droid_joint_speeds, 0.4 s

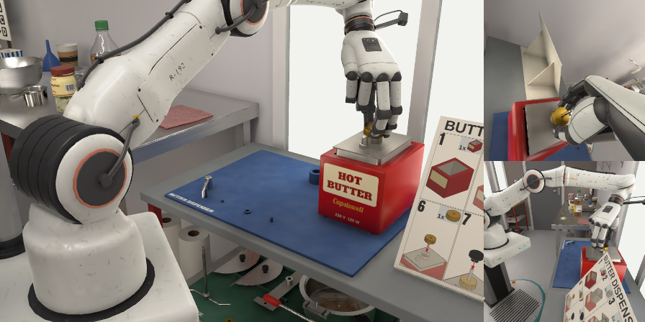R joints -29 54 43 -80 139 76, 674 222 217, -2 0 -100, -24 -97 0, 43, tips 22 33 177, 34 98 178, 9 98 178, -15 61 79, -31 60 72. Torso joints 508. Base. Camera 69 -598 552, 32 86 -39, 93 -35 -3

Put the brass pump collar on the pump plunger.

[-0.08, -0.57, 0.90, 0.46, -1.26, 0.09, 0.59, -0.001, -0.012, 0.000, -0.002, 0.020, 0.000, 0.000, 0.015, 0.000, -0.001, -0.007, 0.022, 0.000, -0.007, 0.018, 0.000, 0.000, 0.000, 0.000]
